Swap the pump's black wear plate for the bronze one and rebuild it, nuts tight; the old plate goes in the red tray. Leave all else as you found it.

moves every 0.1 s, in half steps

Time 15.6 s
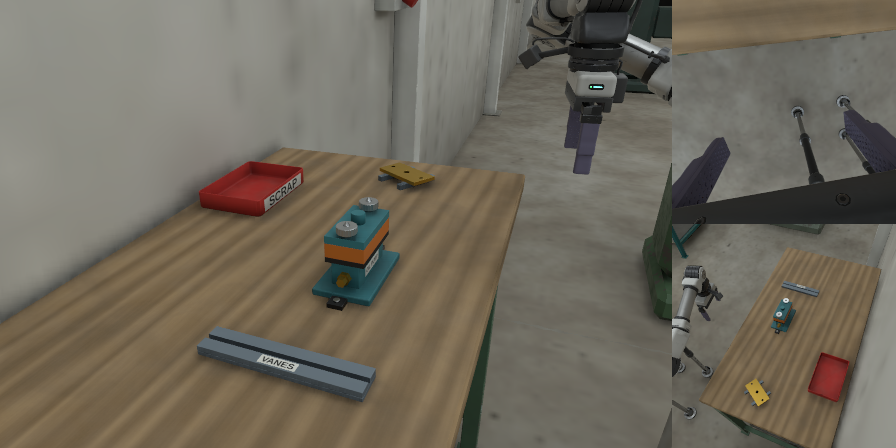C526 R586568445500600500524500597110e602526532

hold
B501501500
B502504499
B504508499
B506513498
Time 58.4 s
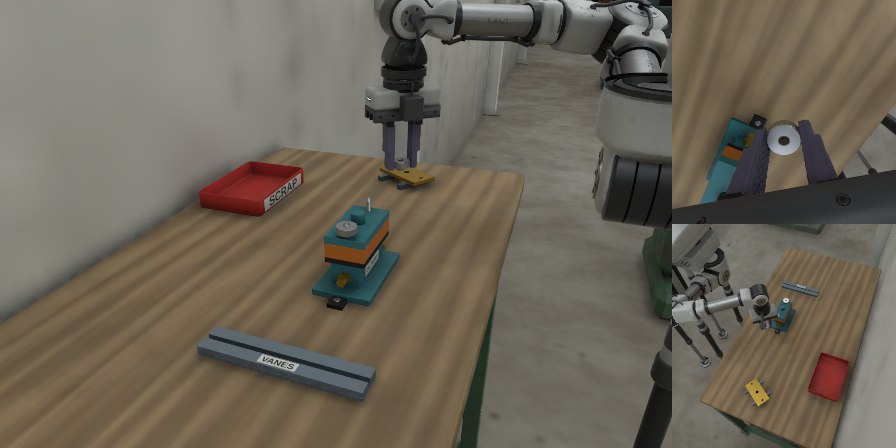C526 R523578466500600499598500522029e613527478

R536570558500612500500
R524584539501612498500
R514590524503612499500
R507584510502612501500
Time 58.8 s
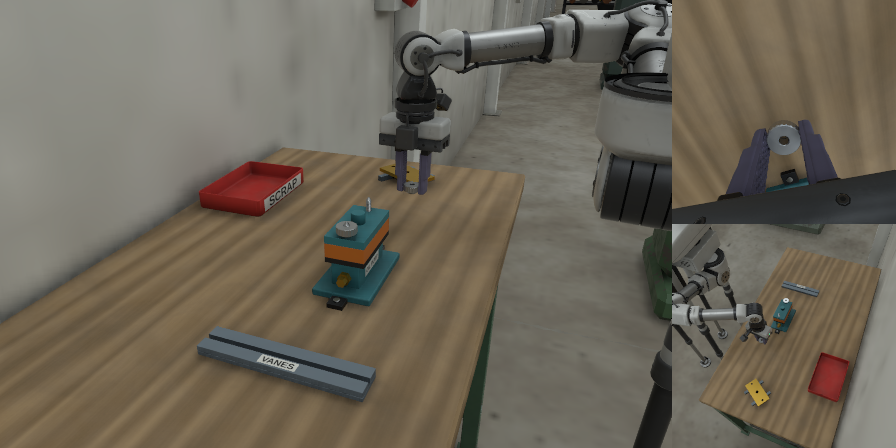C526 R528594475500600500584500446029e619528476

R503572503500610500500
R500552500500598500500
R500536500500584500500e497520507
R500526500500558500500e502530510
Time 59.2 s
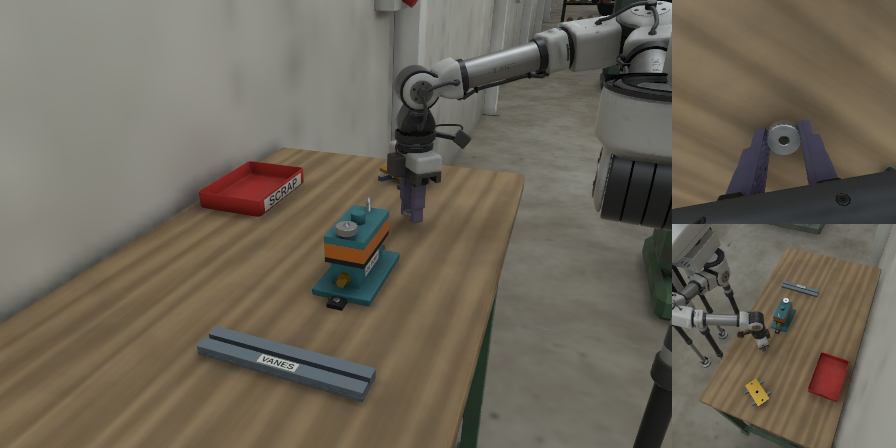C526 R529606475500600500531500405029e618529476

R500522500500536500500
R500512500502516501500
hold
R500504500
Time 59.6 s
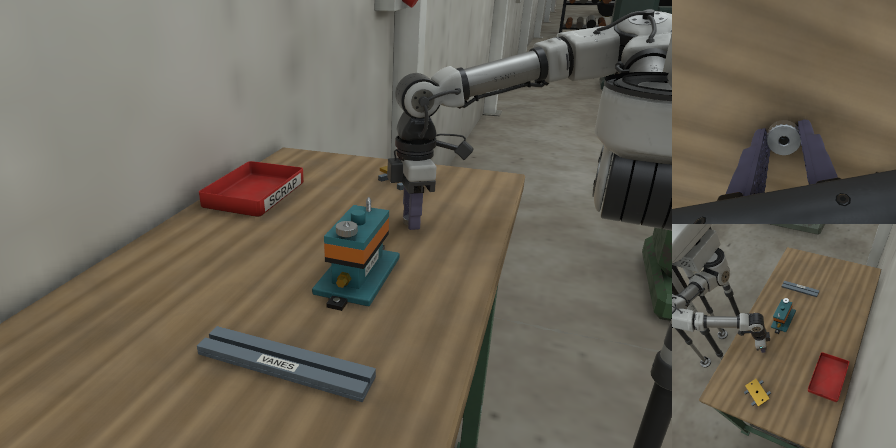C526 R529609475500600501514501401029e618531477

hold
hold
R500504500498500499514
hold
hold
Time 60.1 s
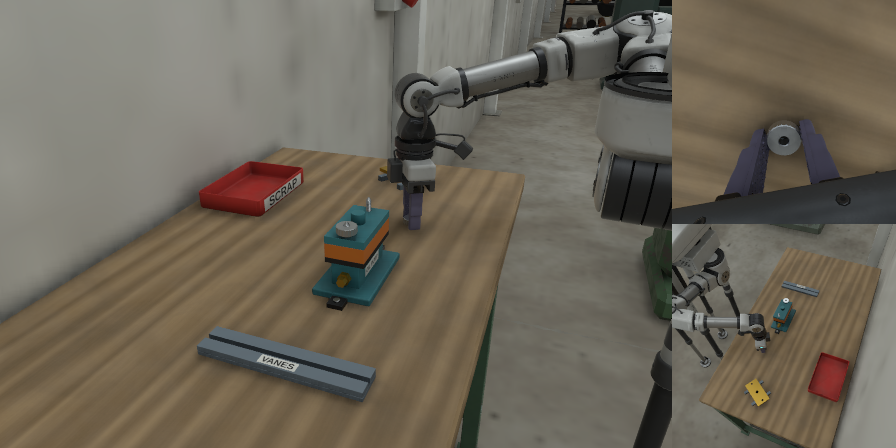C526 R529609476500600500514500401038e618531477

hold
hold
hold
R500486500500504500497
R500466500500514500500
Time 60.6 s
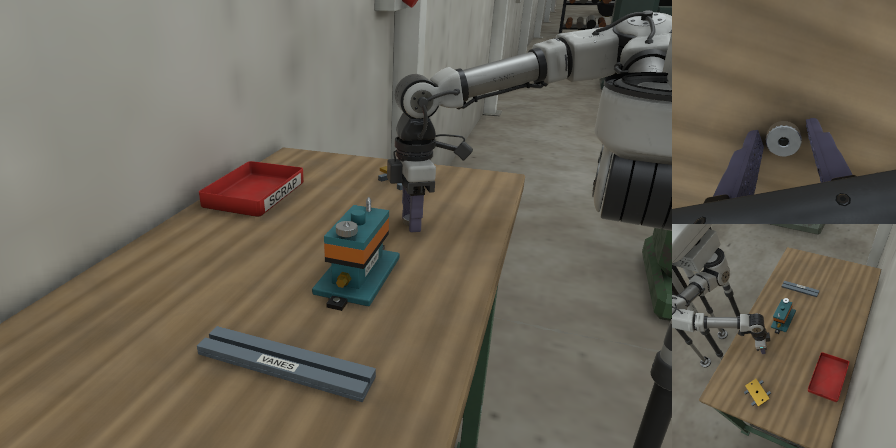C526 R529608475500600500513500401043e618531477

R498438495500528500500e505472489
R494414489500544500500e503484493
R488402477500556500500e494478493
R480402461500564500500e483482499
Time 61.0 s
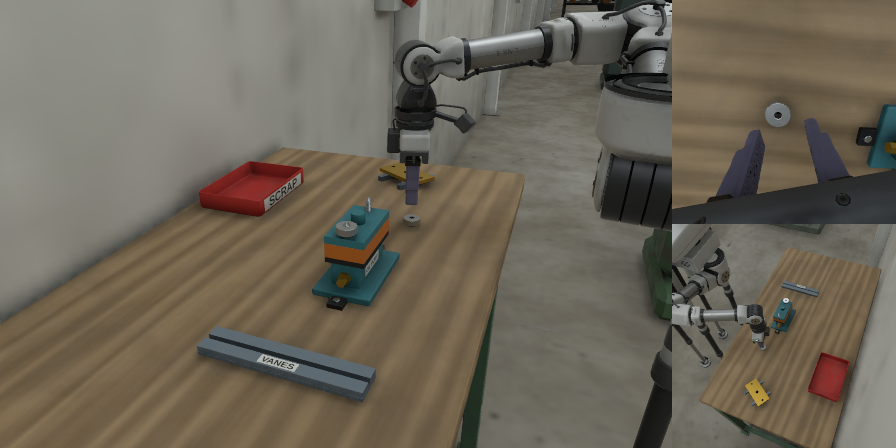C526 R528593473500600500486500401040e619527475

R468412440500568500500e465486509
R458430422500568500500e448490514
R453452409498568499500e428494518
R450470401498570499500e419500521
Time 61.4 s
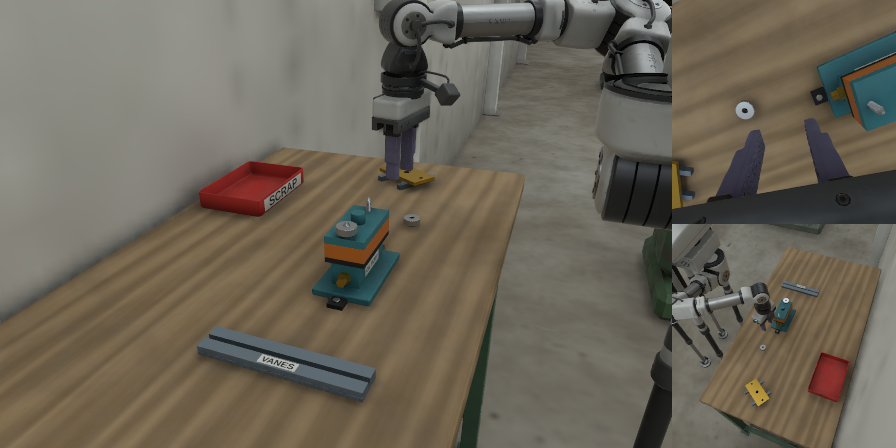C526 R520578459500600500442500419040e609524478

R446480399498570499500e409494517
R446486399500570500500e400496512
R446486399500570500500e396498508
R445486397500570500500e393492500
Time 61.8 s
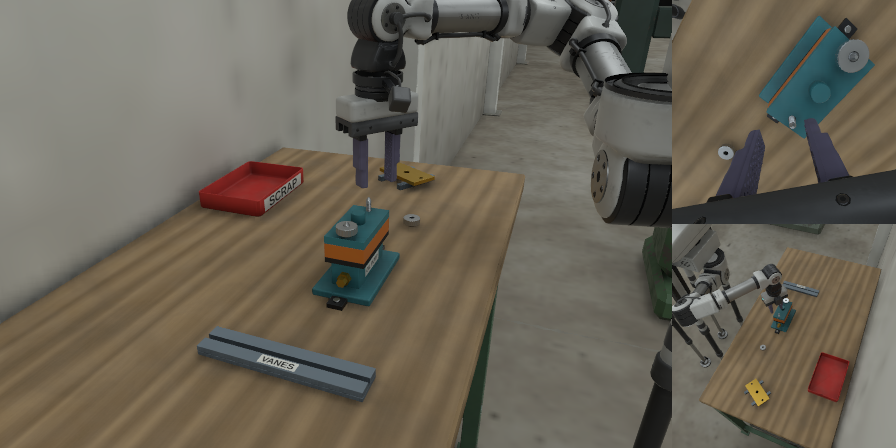C526 R509574439500600501411500455040e590523481

R448498405498570499500e395498495
R455520414498570499500e407500492
R470540440499566502500e429522497
R484548471499558502500e462522501
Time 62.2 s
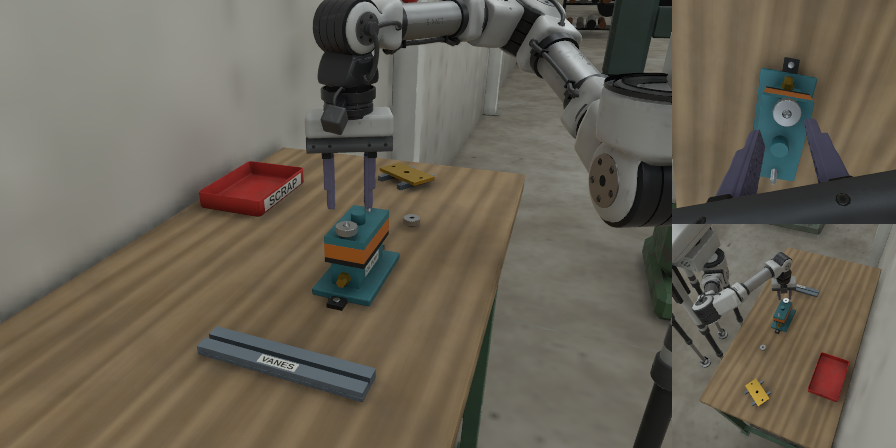C526 R500577422500600500400500501040e570523479

R494546493499544502500e489522506
R500538500500528500500
R502526501500514500460
R500514500500506500500
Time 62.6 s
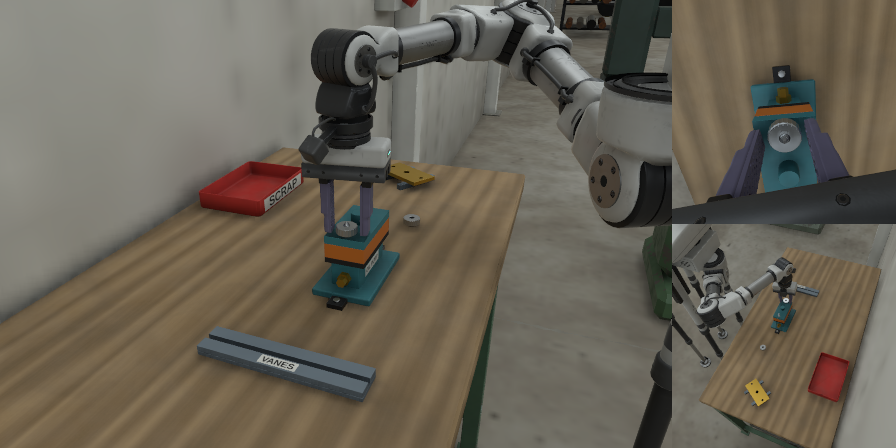C526 R500585421500600500403500524040e569526480

hold
R500500500
hold
hold
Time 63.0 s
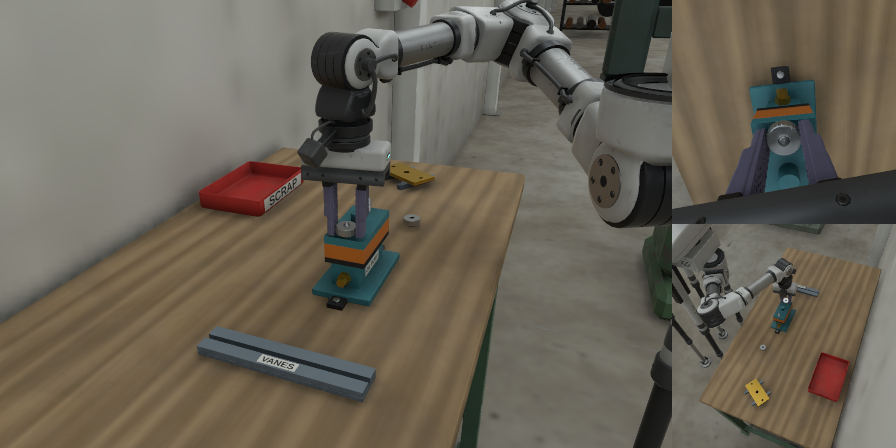C526 R500586421500600500403500525029e569526480

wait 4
R501498503
hold
hold
R501498503500454500500
R501498503500410500500
R501498503500384500500
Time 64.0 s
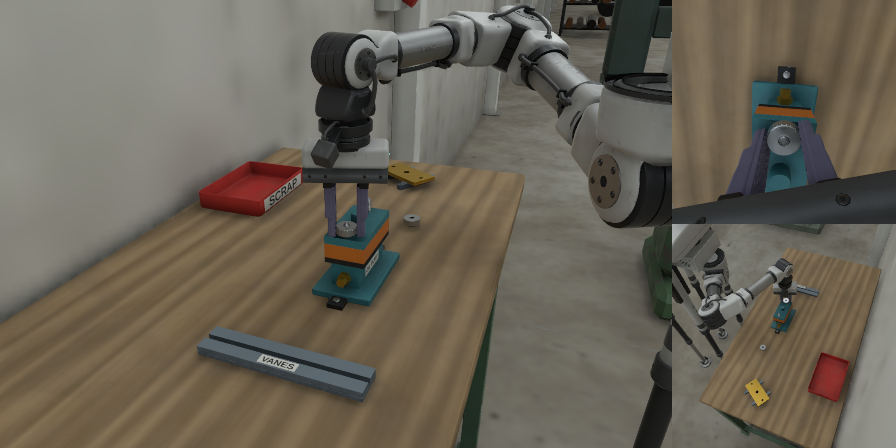C526 R500586421500600500400500496029e568530481

R501498503500382500500
R501498503500380500500e487548510
R501498503500380500500
R501498503500380500500
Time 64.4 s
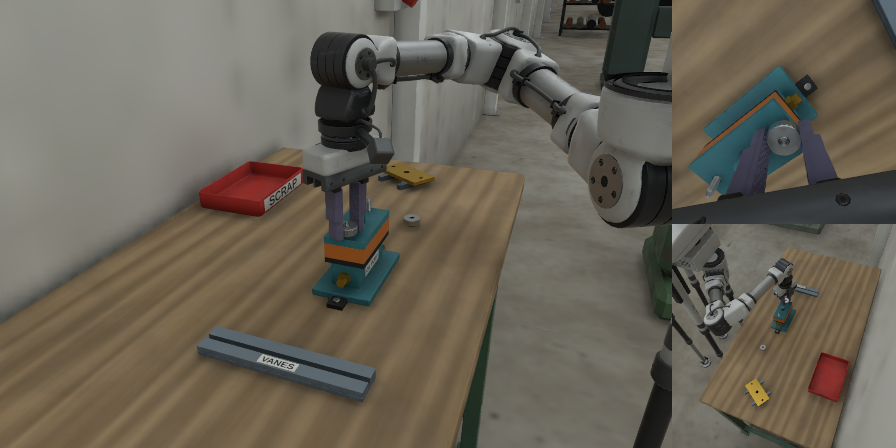C526 R500586420500600500435500424029e565539483

R501498503500382500500e498504499
R501498503500382500500
R501498503499380502500e504496500
R501498503499380502500e505502502
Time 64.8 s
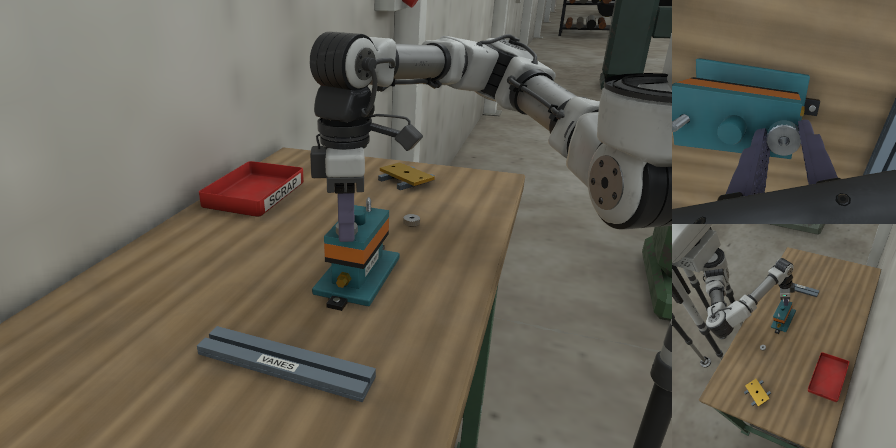C526 R500586420500600500511500401029e564540483

R501498503499380502500e505502502
R501498503500382500500e504494500
R501498503500380500500
R501498503500380500500e504498502
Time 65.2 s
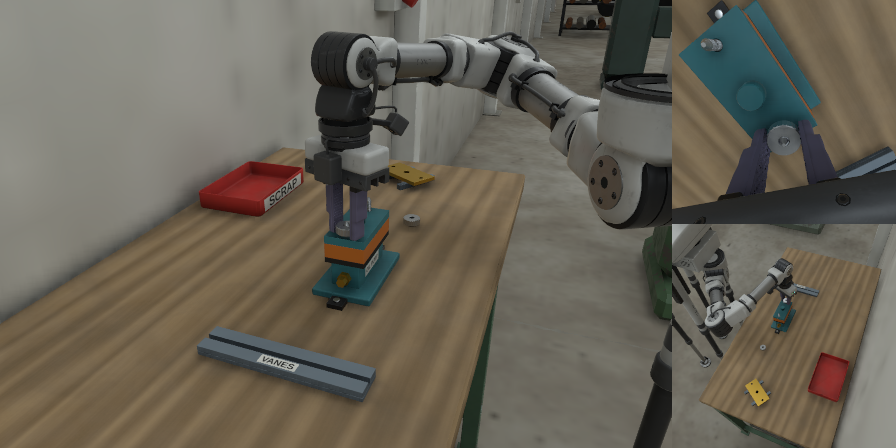C526 R500585420500600500581500441029e565540483

R501498503502380501500e504496502
R501498503502382501500
R501498503502382501500e501494498
R501498503500380500500e501494498
